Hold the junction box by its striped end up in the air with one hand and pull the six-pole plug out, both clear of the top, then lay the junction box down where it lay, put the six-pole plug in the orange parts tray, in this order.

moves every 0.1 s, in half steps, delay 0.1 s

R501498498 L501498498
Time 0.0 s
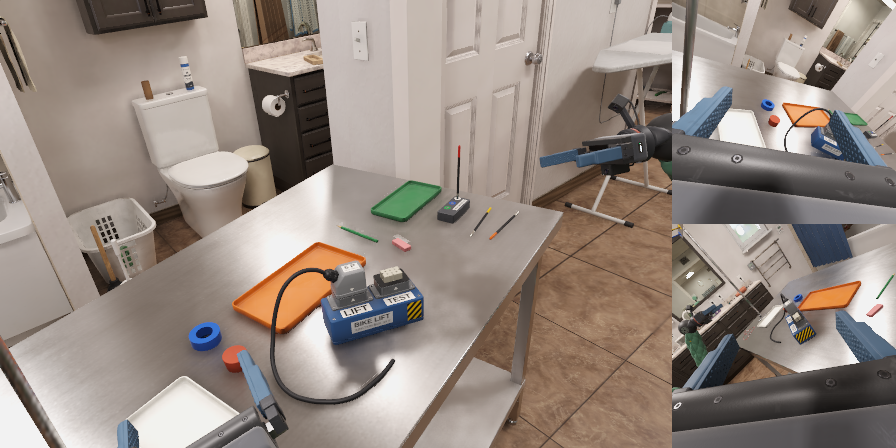C529 R593589450401507484488537592110e722671406 L455586327459507591588477542110e515689223

R501494498 L501492498
R501482498e496486502 L501482498e497486503
R501470498e497472500 L501470498e502472501
R503458497e497460500 L503458497e500460503
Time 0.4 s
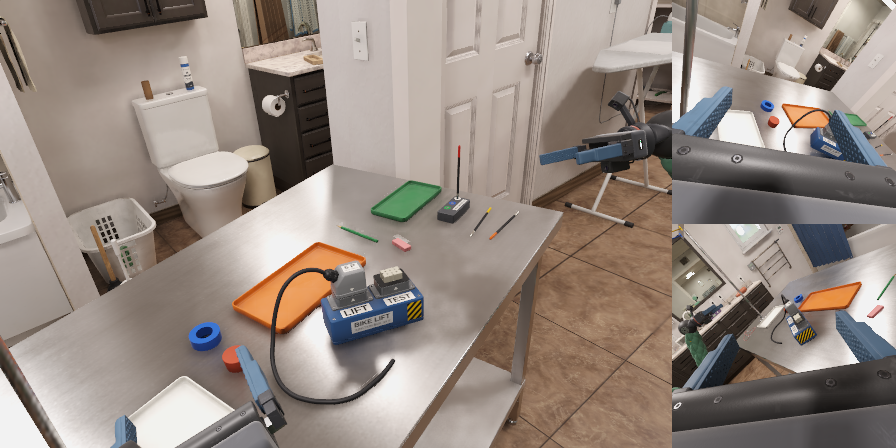C529 R593587450401507484488537592110e722670406 L455583327459507591588477542110e514687224

R503450497e495456506 L503450497e493456505
R503444500e494454508 L501444498e488452505
R503450500e495456506 L501450498e492456504
R501454498e495458503 L501456498e496458505
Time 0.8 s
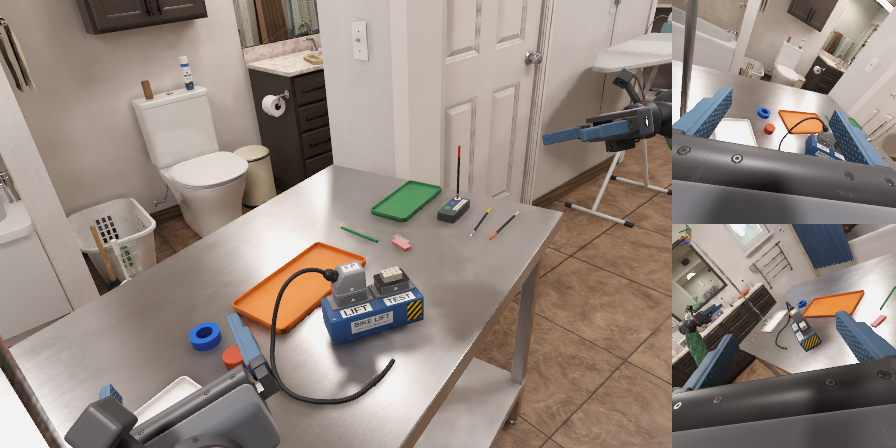C529 R593576450401507484488537592110e722660407 L455573327459507591588477542110e513678224

R501456498e496460502 L501458498e499460504
R501458498e494460500 L501458498e500460503
R501460498e496462499 L503458497e500460503
R503458497e497460500 L503458497e500460503
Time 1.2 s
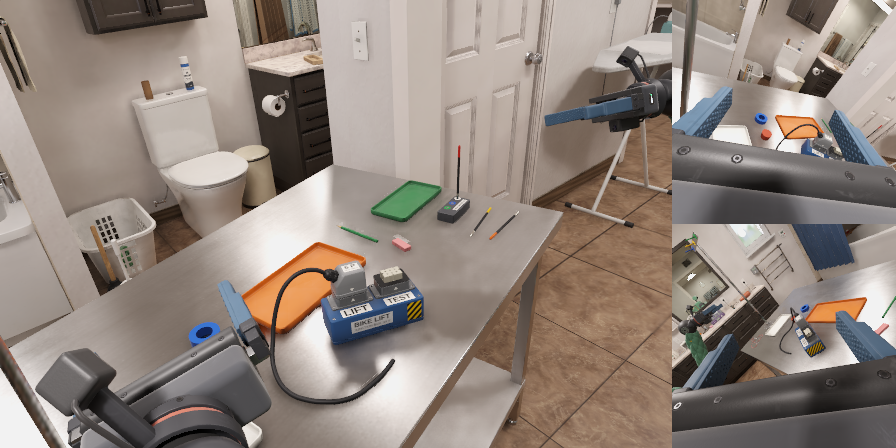C529 R593567450401507484488537592110e722651407 L455564327459507591588477542110e513668224

R503456497e496458502 L501456498e497458503
R501458498e494460500 L501458498e497460503
R501460498e494462500 L501460498e500462503
R503464500e497464497 L501464498e506464502
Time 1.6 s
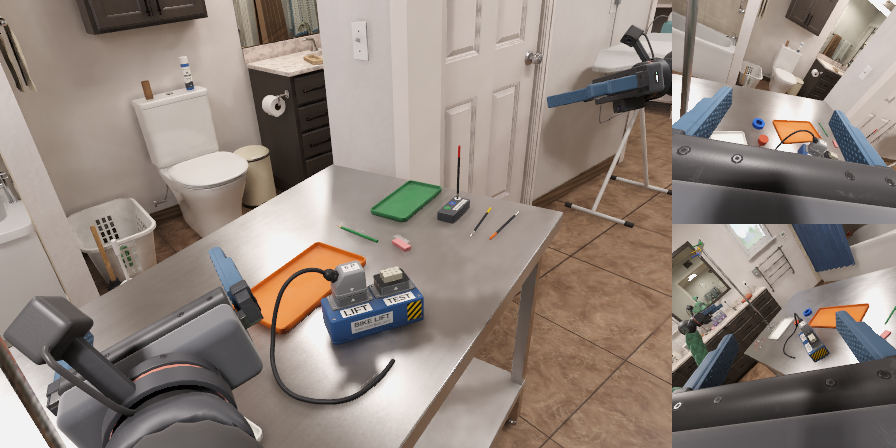C529 R593559450401507484488537592110e722642407 L455555327459507591588477542110e513660224

R503472500e497470495 L501472498e512470502
Le507484501
hold
hold
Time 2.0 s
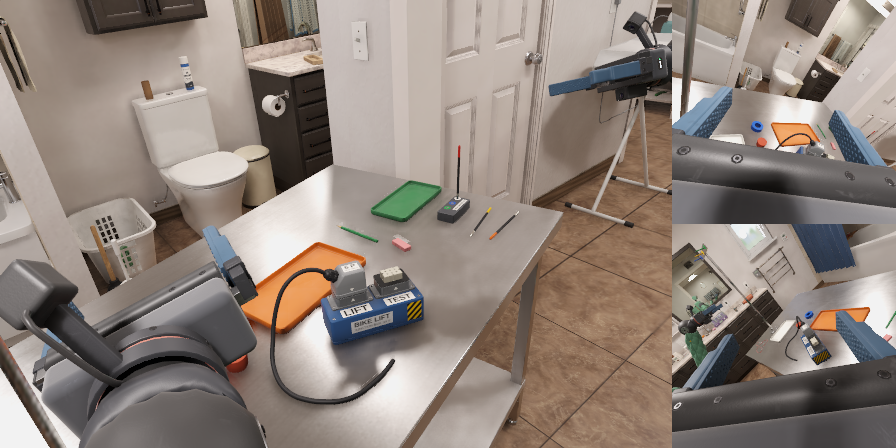C529 R593554450401507484488537592110e722636406 L455551327459507591588477542110e515653223

hold
hold
R492504494501498498488 L506500508499506504462
R482512490504498495500 L512504520496510507500
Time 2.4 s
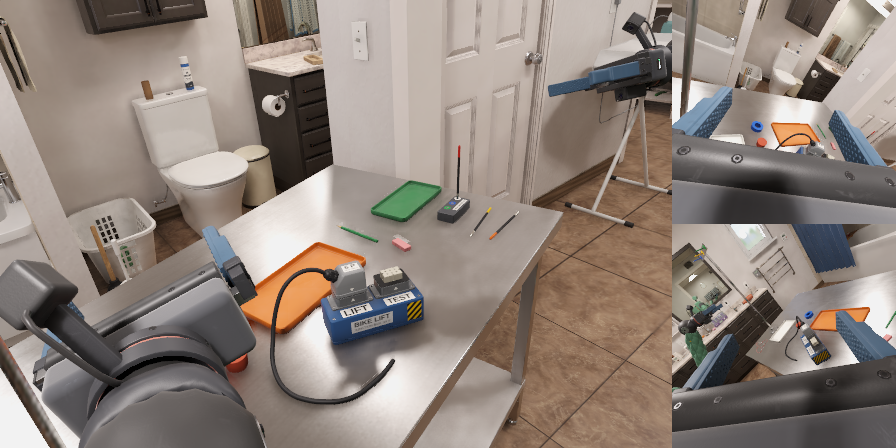C529 R593555450402507484488537592110e722636406 L455551328459507591588478541110e515653223

R471520488507498495500 L514510530494514510500
R466524487507496495500 L516514537493520515500
R459530484506496492500 L517518545491524516500
R453536481508496491500 L520518551490526518500
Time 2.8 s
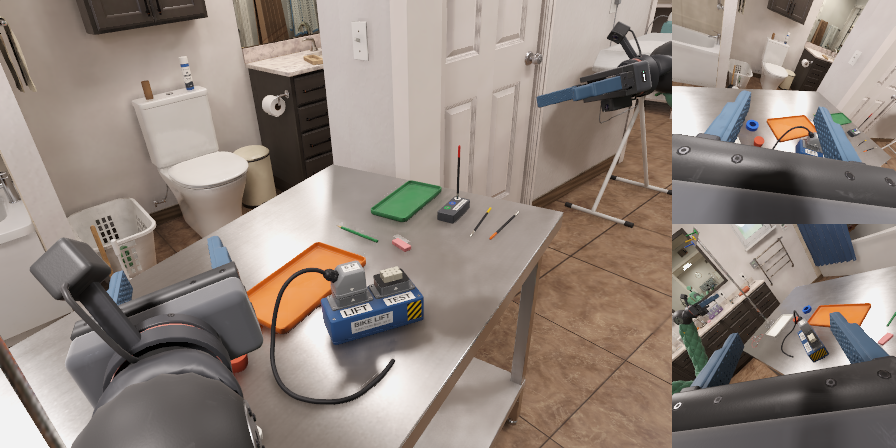C529 R586560448402512482487533593098e720636407 L458554335470508595594488531072e513651221

R449542480509494489500 L523518553492526519500
R446542480512494489500e464502512 L523520553490528521500
R444542479512496489500e460504511 L521522552489528519500
R443546478509494489500 L523520551489528519500
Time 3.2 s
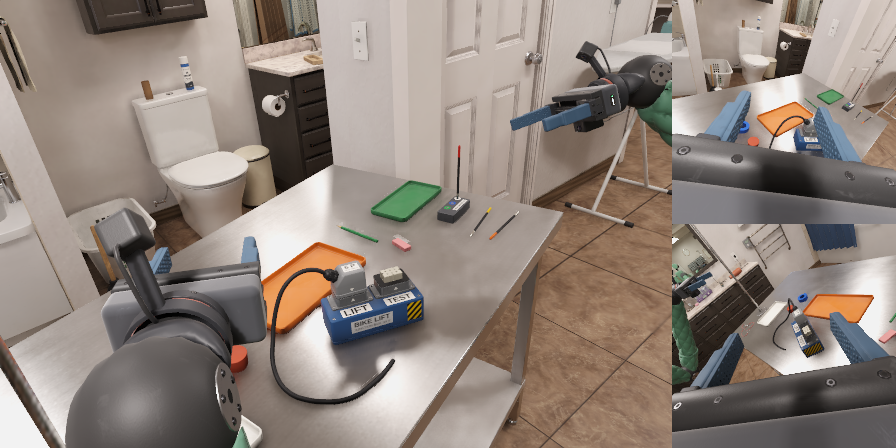C529 R573570444404521480486527595098e714636409 L462559348489513599599504511072e506646218

R443546478510494488500 L524522552490528521500
R446544480510494488500 L524520552490528521500
R446544480511494491500 L524520552489528519500
R443546481512494489500 L523522553489528519500
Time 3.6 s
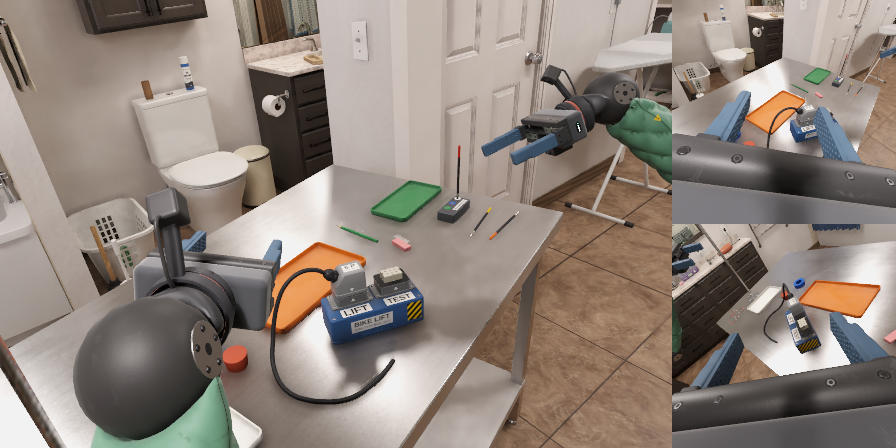C529 R560580440408531477483521596098e707636412 L467565360507520598597519489072e497639218

R444546479510494488500 L521522552490528521500
R446544480510496488500 L523520551490528521500e455472544
R446544480511496491500 L523520551489526519500e459474549
R446542480511494491500 L523522551489526519500
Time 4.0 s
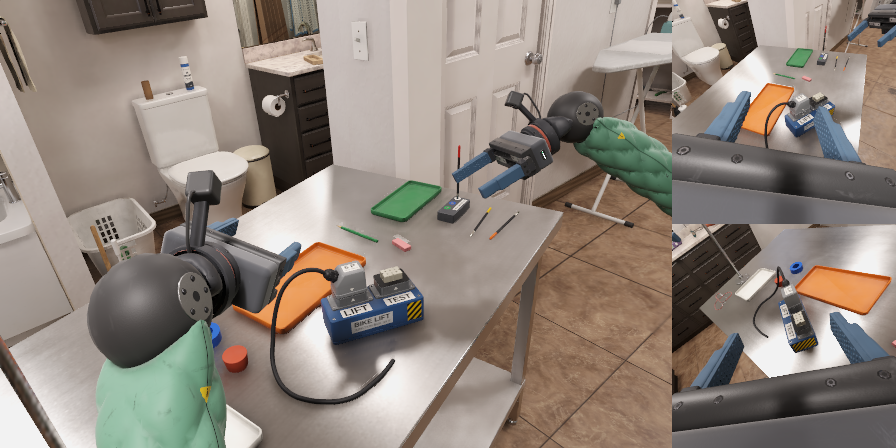C529 R546591436412541476481515597098e698635414 L471571372524530592589532467072e487632224

R446544480510494488500e444500505 L521522549490528521500
R446544480512494486500 L520522548490528521500
R446546480514492486500 L521522549489528519500
R447546482516492484500 L521522552489528519500
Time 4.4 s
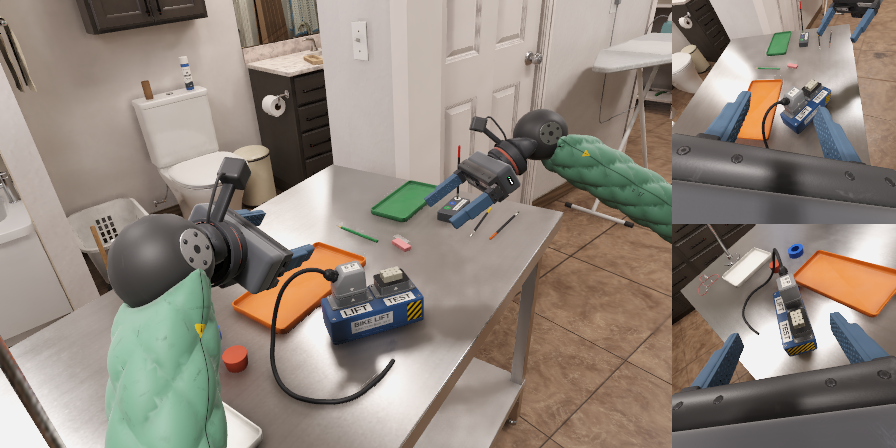C529 R534602432417551476477509597098e687635416 L475576383537541583574541447072e479626235

R450548484513494488500 L520522551489528519500
R452546483506496492500 L520520548490526521500
R456544481505498494500 L520520548490526521500
R460542485507498495500 L519520545489526519500e487484581
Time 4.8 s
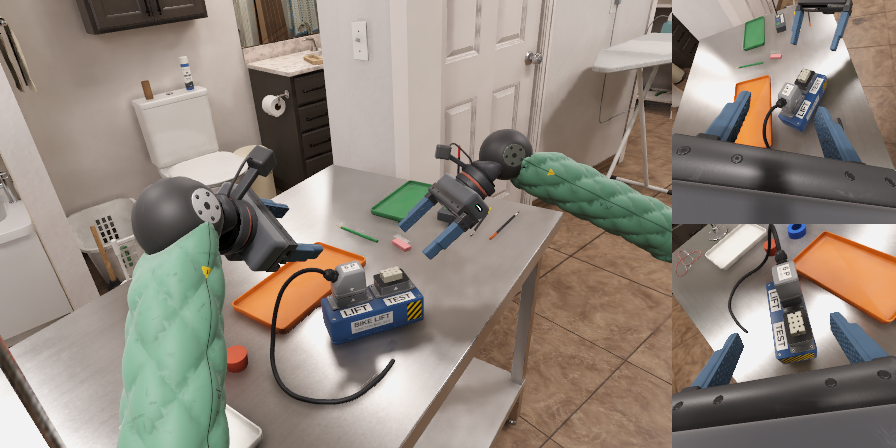C529 R522613428423559476473503596098e677634417 L479582394546554571554546430072e472620248

R468538489505498497500 L518518541490522518500
R474534491504498495500 L514516536493520515500
R479526490504498495500 L511512527494516513500
R485520493 L509506521495512509500
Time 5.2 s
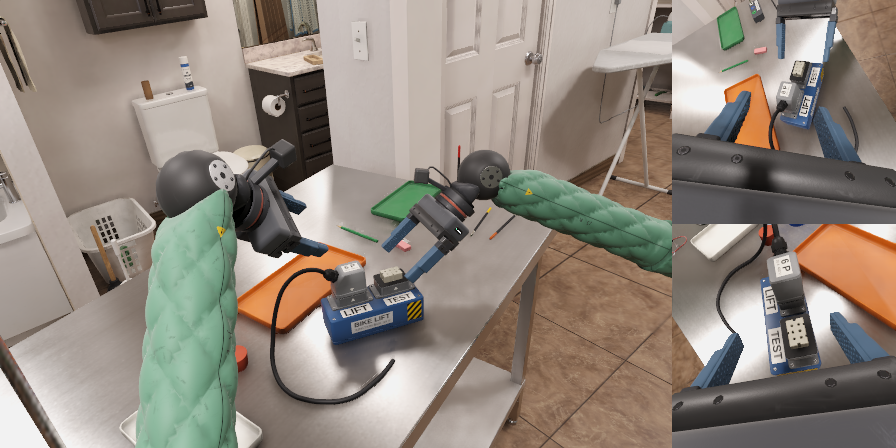C529 R514622426426563477471501596098e671635416 L482587403550564559535547419072e470616262

R494510495501500498500 L508502512498506506500
L505498504500502503500
hold
hold
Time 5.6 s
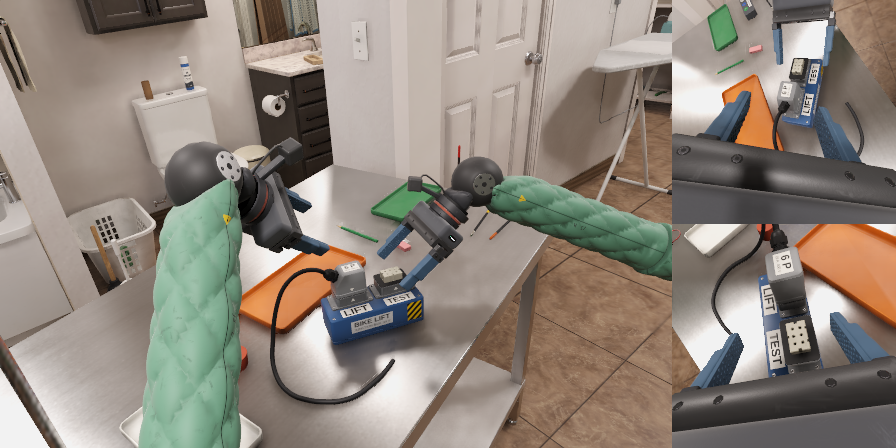C529 R512625425427564478471500596098e669635415 L483588406550567556530547417072e469615267

hold
hold
R504494501 L506496500
L506494500
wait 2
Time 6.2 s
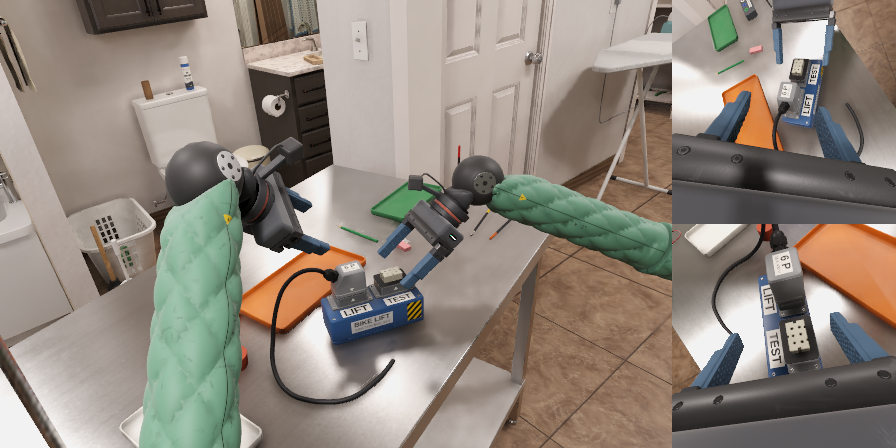C529 R513624425427564478471500596098e669635416 L483588406550567556530547417072e469615267

hold
R501512498499500507500e497516485
R501528498497500513500e505530470
R500540497496500517500
R500546497495500519500
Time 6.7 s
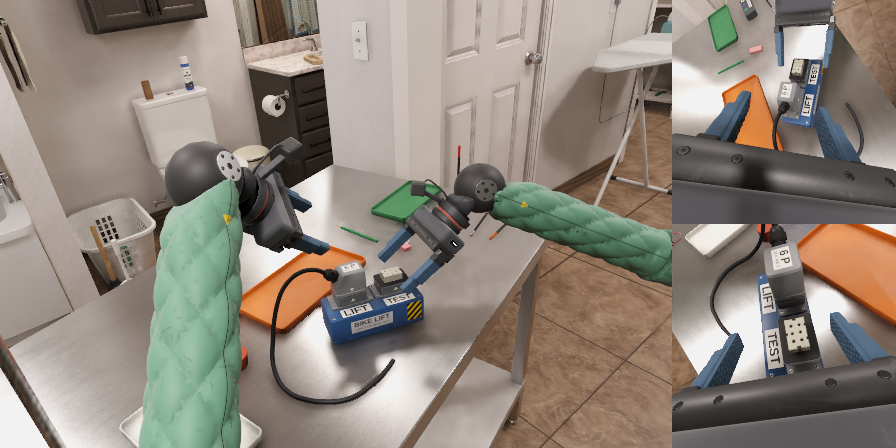C529 R513628425424561477471500596098e670638412 L483588406550567556530547417072e469615267

R501554498
R501554498499500504500
R501546498
R503536500
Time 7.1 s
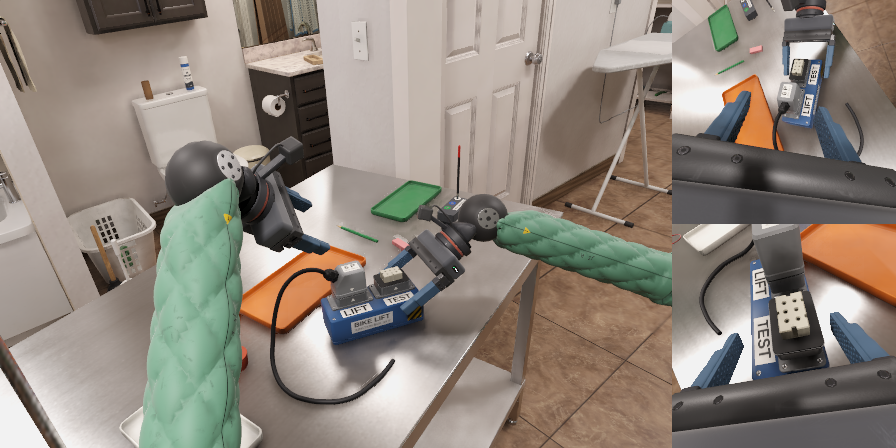C529 R512639425419553475471500596098e674644406 L483588406550567556530547417072e469615267

R503524500
R503514500
R503504500
hold
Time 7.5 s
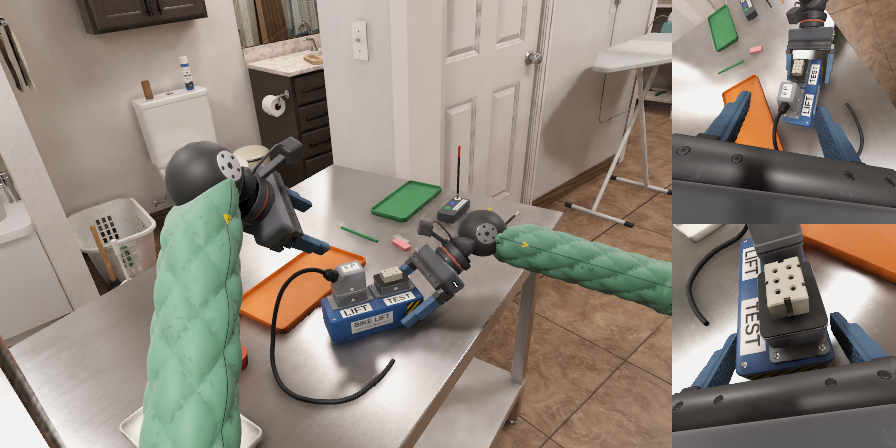C529 R512646425419553475471500596098e675646404 L483588406550567556530547417072e469615267

R501498498500500500460
R501498498500500500460
R503496500500500500460
R503496500500500500460
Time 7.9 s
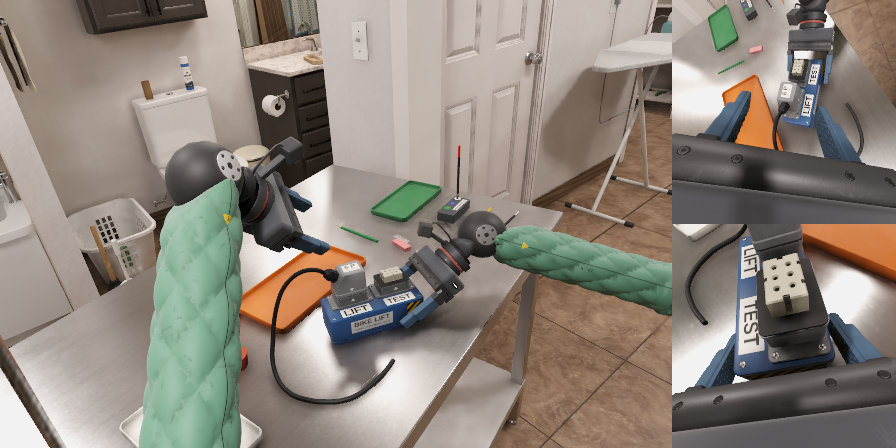C529 R512646425419553475471500596081e675646404 L483588406550567556530547417072e469615267

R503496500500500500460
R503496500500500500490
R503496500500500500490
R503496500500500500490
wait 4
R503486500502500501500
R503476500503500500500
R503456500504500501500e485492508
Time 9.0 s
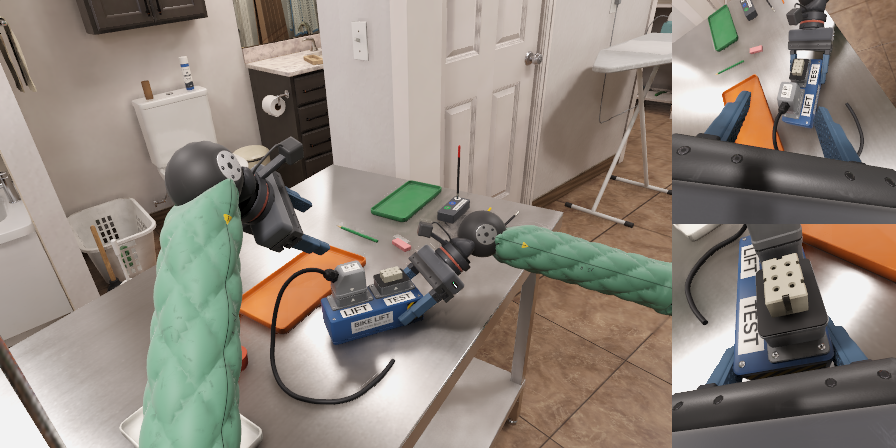C529 R512646425419554476471500596075e675645404 L483588406550567556530547417072e469615267

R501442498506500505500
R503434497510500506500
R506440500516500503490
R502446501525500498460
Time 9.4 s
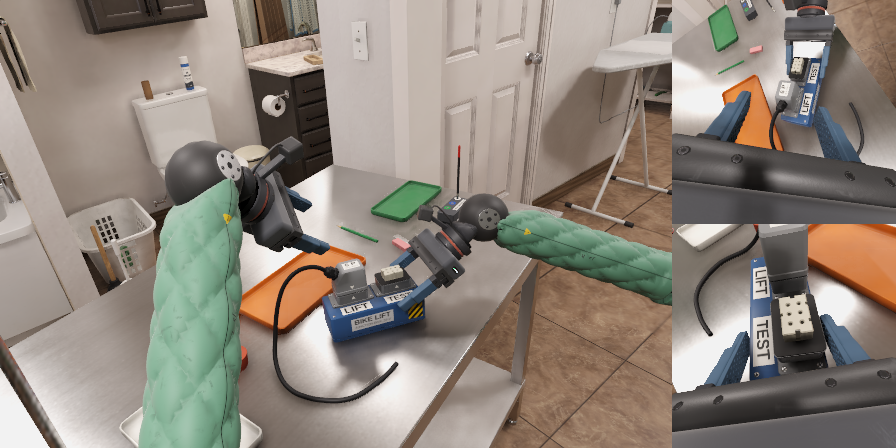C529 R512636425419555479471494596078e674643407 L483588406550567556530547417072e469615267

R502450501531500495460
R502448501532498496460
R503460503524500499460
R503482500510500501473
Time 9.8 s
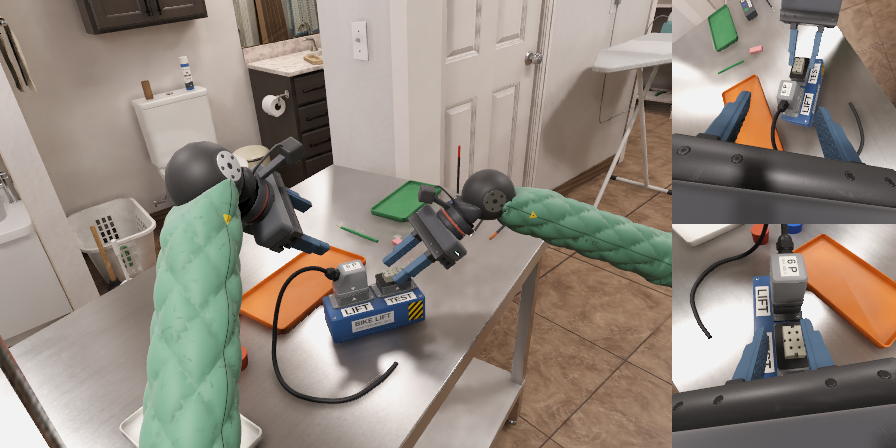C529 R512624425420560491470474592027e672637414 L483588406550567556530547417072e469615267

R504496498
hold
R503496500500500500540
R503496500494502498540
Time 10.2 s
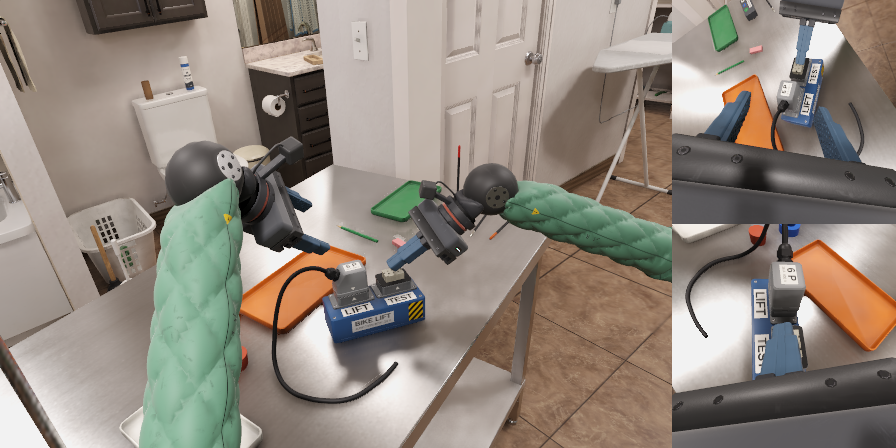C529 R512622425420560494470470591000e672636415 L483588406550567556530547417072e469615267

R504498498488502495540
R504498498484502494540
R506498500480504493540
R507498498478504492530
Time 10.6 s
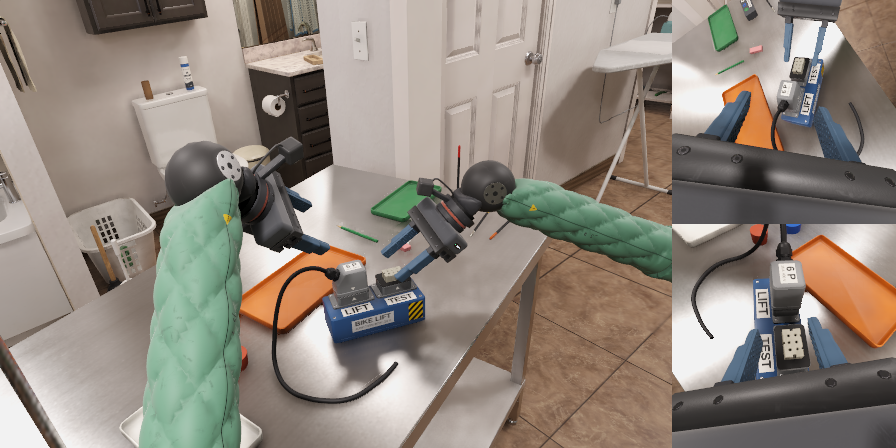C529 R512622425422562490471478593063e671636415 L483588406550567556530547417072e469615267

R507498498480504493500
R506496500484504494500
R504496498485502496500
R504496498490502497500
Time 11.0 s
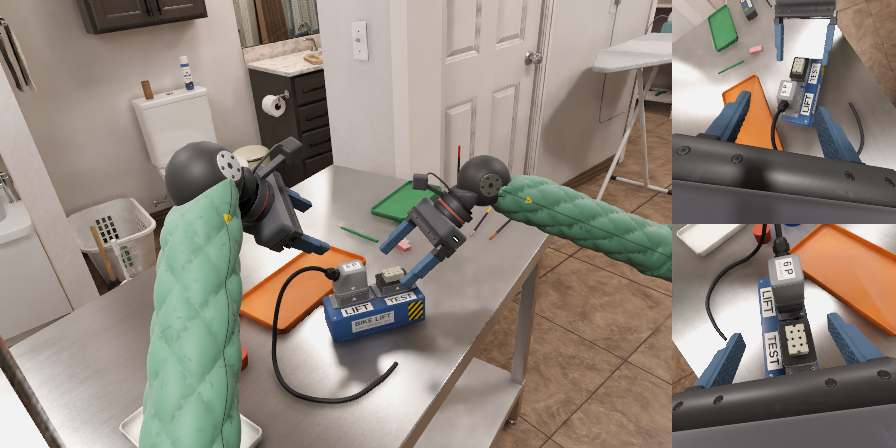C529 R513623425425564483473494596093e670636415 L483588406550567556530547417072e469615267

R503498500494502498505
hold
R503500500499500502500
R501512498498500506500
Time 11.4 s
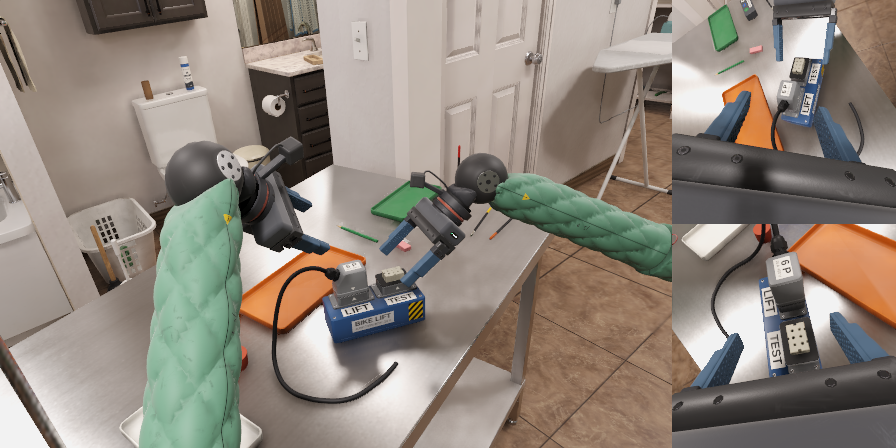C529 R513623425426564481474500597098e669635415 L483588406550567556530547417072e469615267

R501530498497500513500
R500546497496500517500
R501552498496500517500
R501558498497500513500e509534461
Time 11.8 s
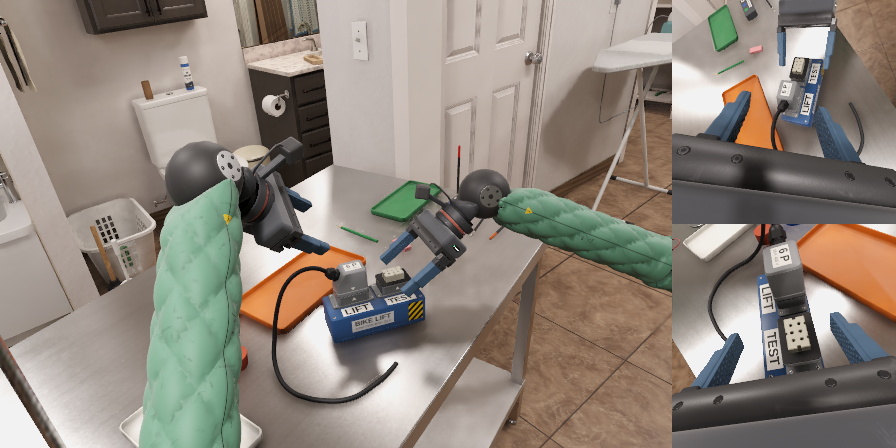C529 R513629425421558479474500597098e672640410 L483588406550567556530547417072e469615267

R501556498e502524470
R501548498e497514482
R503538500e496508489
R503526500e494506492
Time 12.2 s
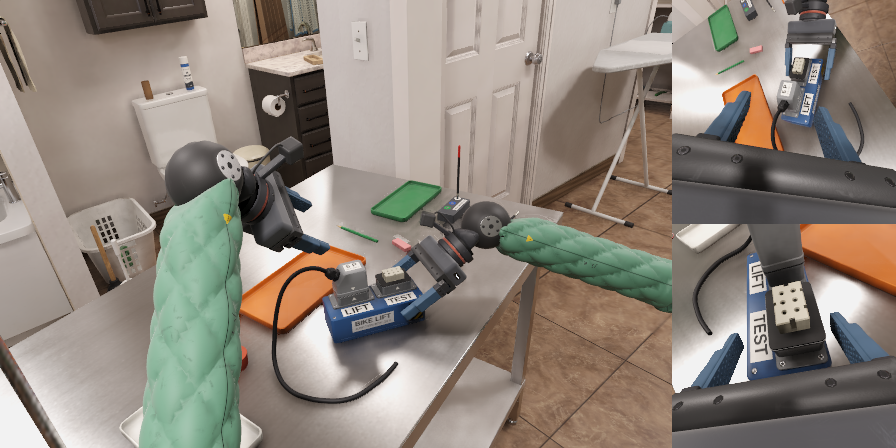C529 R513642425418553478474500597098e675646403 L483588406550567556530547417072e469615267

R503516500
R503506500
hold
R503496500500500500460
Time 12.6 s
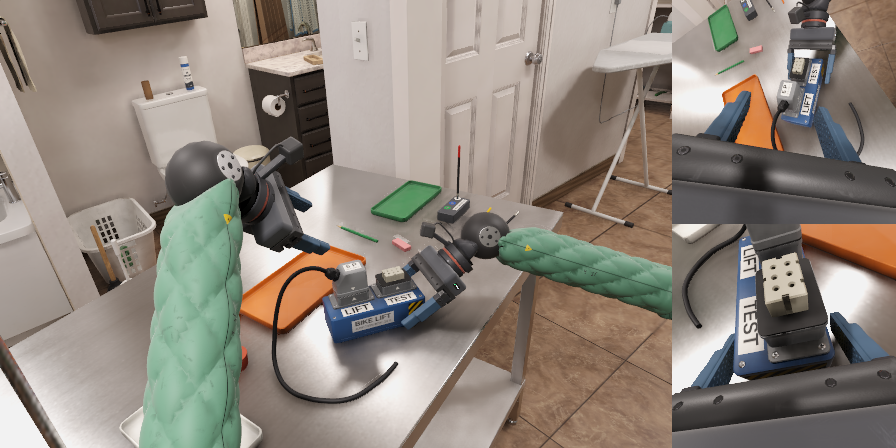C529 R513646425418553478474500597098e676647402 L483588406550567556530547417072e469615267

R503496500500500500460
R503496500500500500460
R503496500500500500490
R503496500500500500490
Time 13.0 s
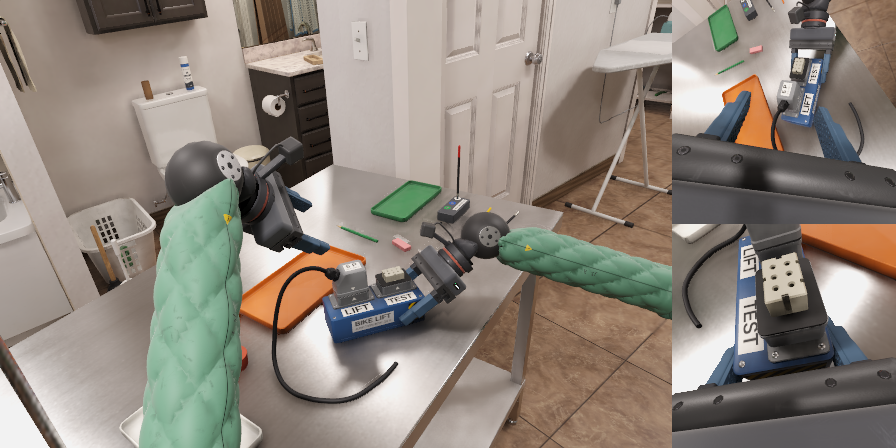C529 R513646425418553478474500597075e676647402 L483588406550567556530547417072e469615267

R503496500500500500490
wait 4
R503488500
R503476500503500500500
R503458500504500501500
R501442498507500504500
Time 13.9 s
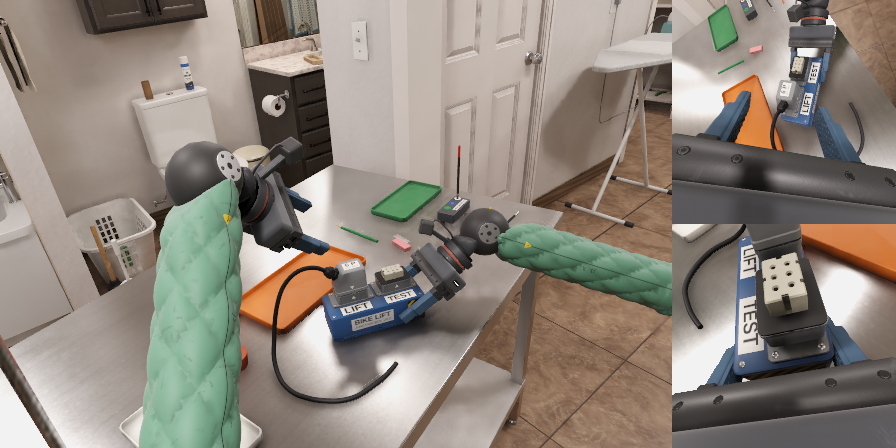C529 R513644425419555479474499597075e675646403 L483588406550567556530547417072e469615267

R503432500510500506500
R503430500516500506500
R503438500523500504500
R503442500530498502500
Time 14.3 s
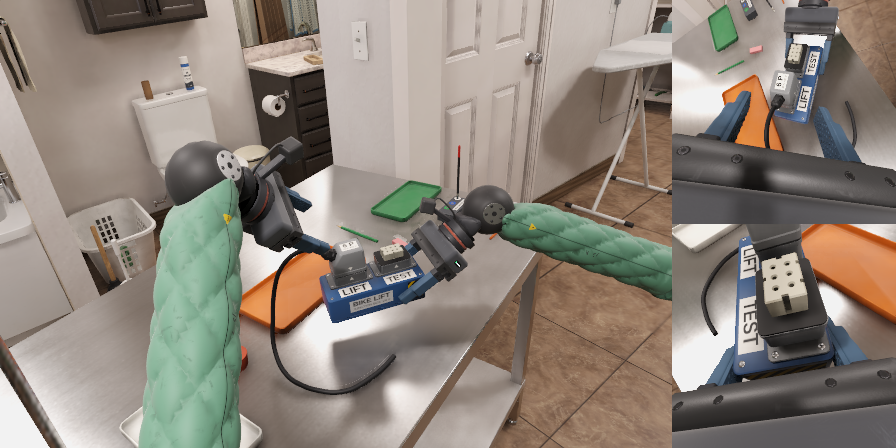C529 R513632425419557485474489596075e674642408 L483588406550567556530547417072e469615267

R504444501531498503500
R503438503531500503500e483480520
R503444500529500503500
R501448498525500505500
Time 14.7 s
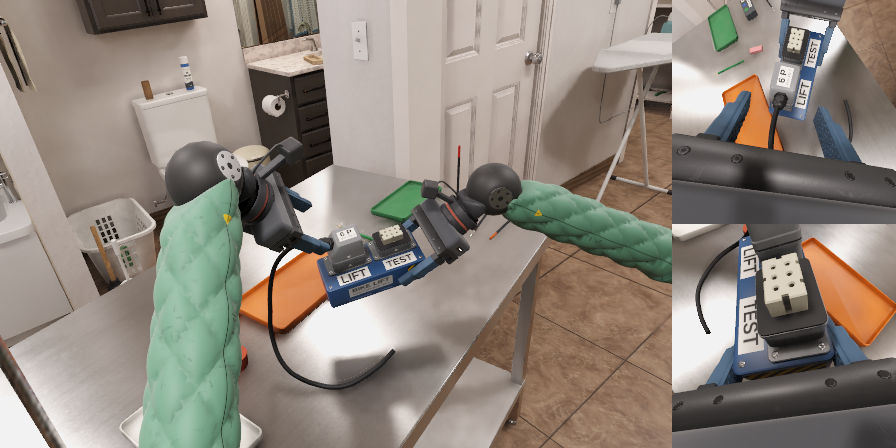C529 R513620426421561500473466590075e673637414 L483588406550567556530547417072e469615267

R503458500519500503500
R503466500514500502500
R503476500
R504488498500500506500
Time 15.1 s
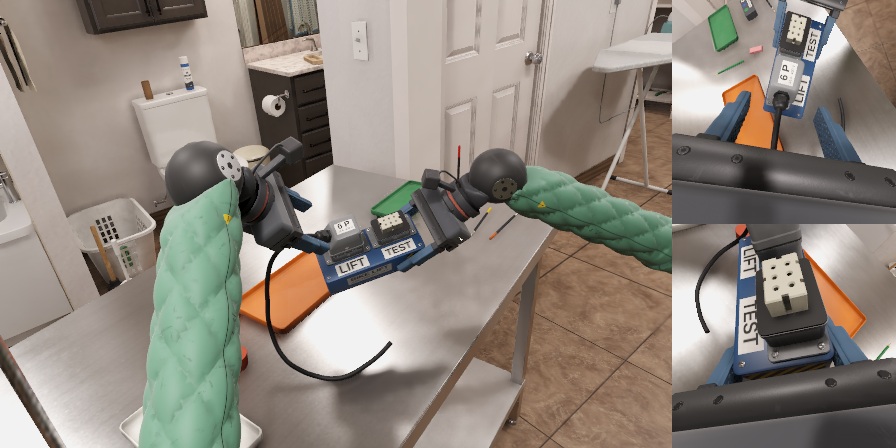C529 R513613426421561508473454584075e671633417 L483588406550567556530547417072e469615267

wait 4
L504496498
hold
hold
L515506510499500504500
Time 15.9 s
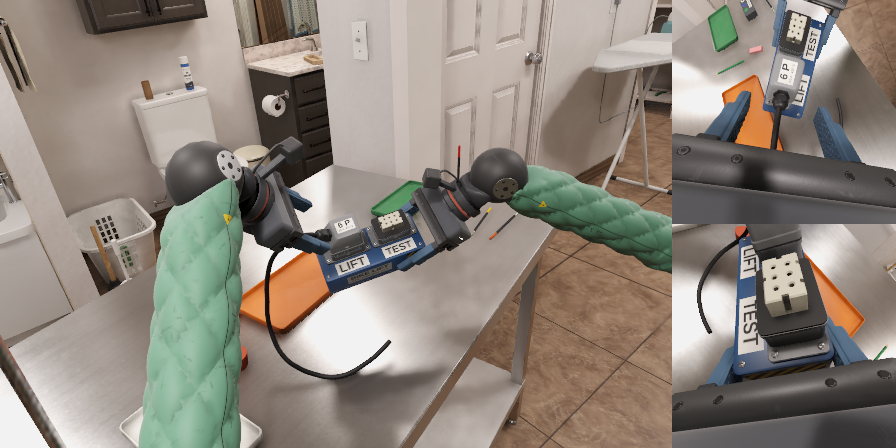C529 R513613426421561508473453584075e671633418 L483588406550567556530547417072e469615267

L529518522498502509500
L537526531497502510500
L538532535498500509500
L532530530499500504500
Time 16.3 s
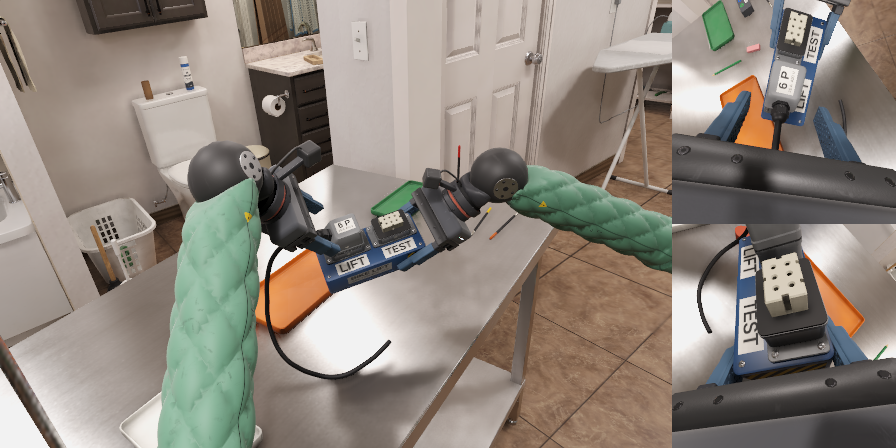C529 R513613426421561508473453584075e671633418 L488592410547570554527547416072e470615271

L526528522
L517520514
L514512509
L509502505
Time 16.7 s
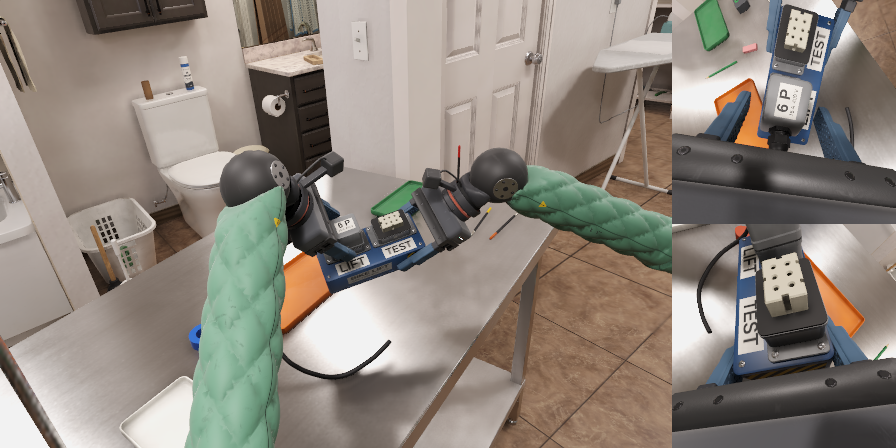C529 R513613426421561508473453584075e671633418 L493599415546571554526547416072e472618274

hold
L503496500
L503498500500500500460
L503496500500500500460
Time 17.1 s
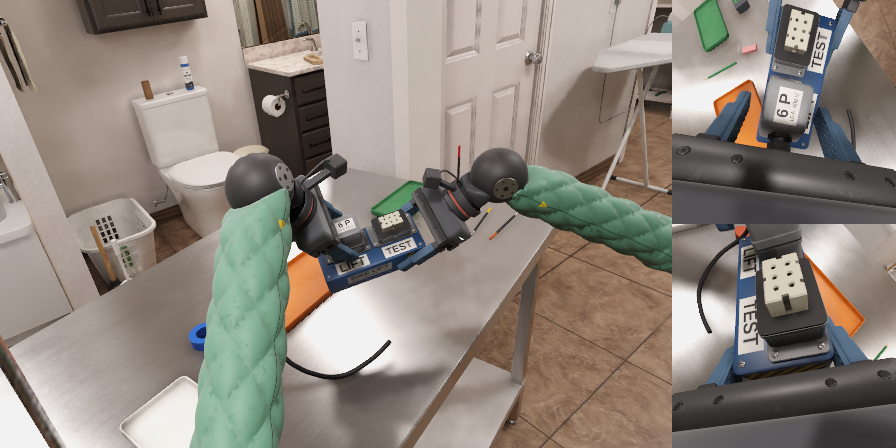C529 R513613426421560508473453584075e671633418 L494599416546571554526547416072e472618275

L503496500500500500460
L501496498500500500460
L503496497500500500490
L504496498500500500490
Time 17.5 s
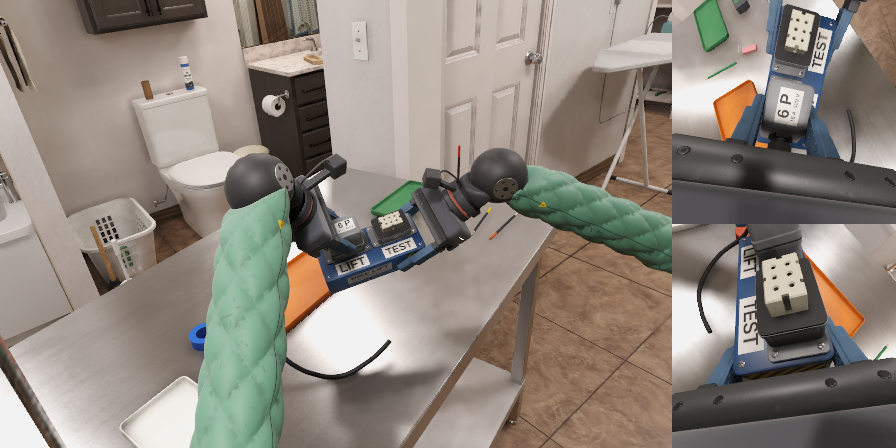C529 R513613426421561508473453584075e671633418 L494600416546571554527547416042e472618275

L503496500500500500490
hold
hold
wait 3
R505494494492502501500 L504490495507498504500
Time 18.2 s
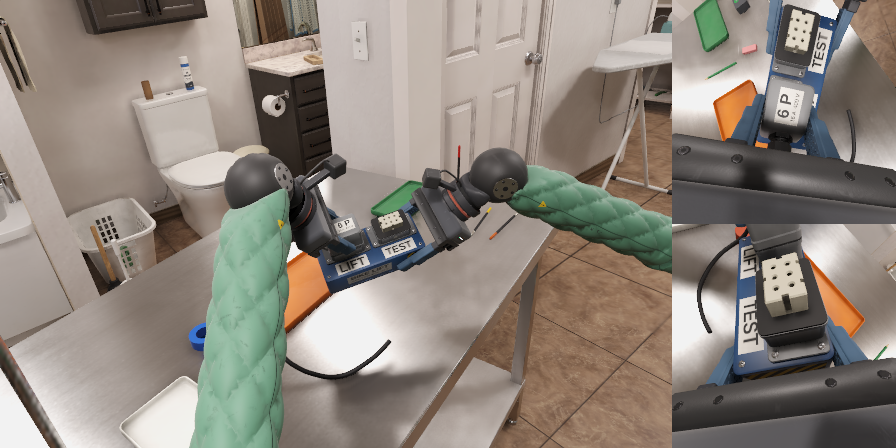C529 R513613426421561508473453584075e671633418 L494599416546571554527547416042e472618275

R506496492490504497500 L502486491512498505500e509514492
R503496503504504498500 L502482491497500500500
R501496514517502499500 L501480493484504497500
R506502508502504494500 L502482494498502499500
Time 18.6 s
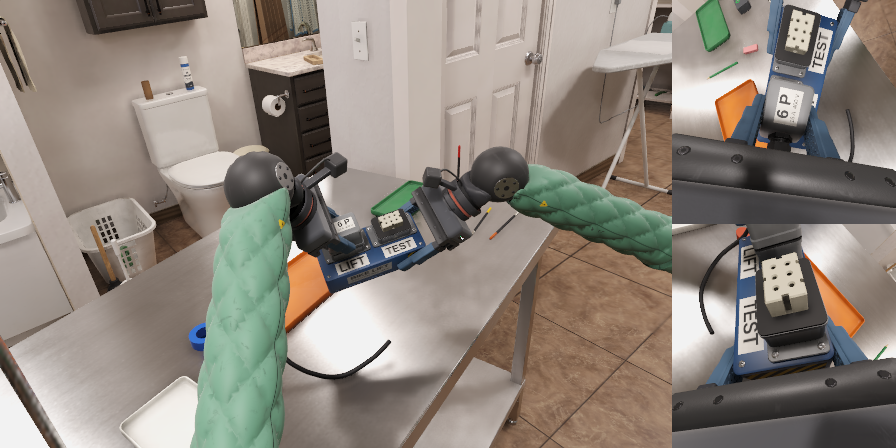C529 R513612426421560509473452583075e671633418 L494598415546572553526546415042e472618274

R508508496485508490500 L502484494516496503500
R504504501501508493500 L501484490503500500500
R501500514518504497500 L499482492484504497500
R505504510502504494490 L501484496497500500500
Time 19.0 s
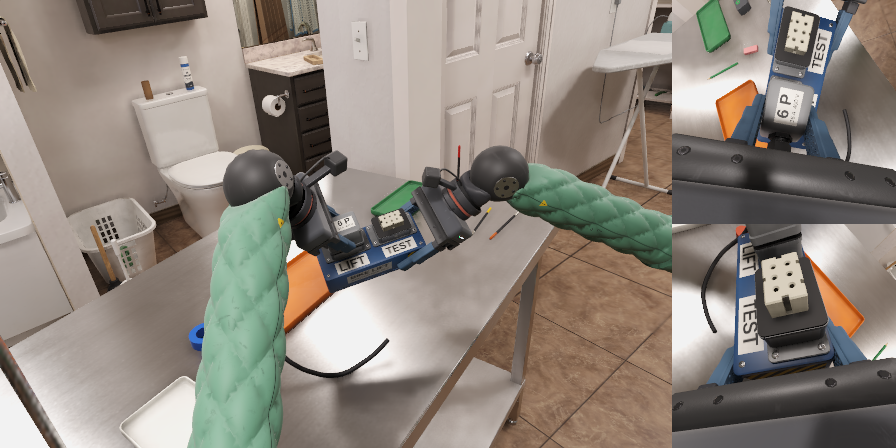C529 R513612425421561511474452583074e670632418 L494597415546572553526546415041e472618274

R510508498485508490490 L503486497516496503500
R506504502499506492490 L501484490503500500500
R501500514518504497500 L499482492485504496500
R505504510502506494500 L501484496498500499500
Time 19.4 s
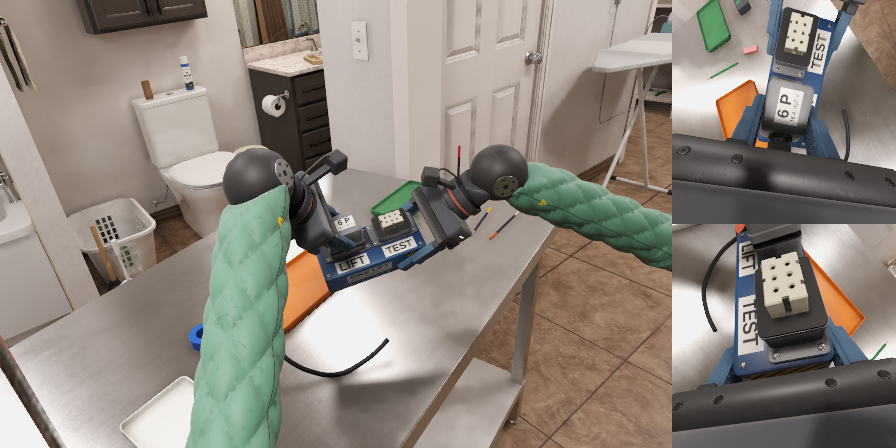C529 R513612426422562511473452583075e670632418 L494597414546572553527546415041e472617273

R510510498485508490500 L502486494517496504500
R506504502501506493500 L501484490503500500500e503504505
R501500514518504497500 L499484492483504496500e494484535
R505504510502506494500 L500484497497502500500
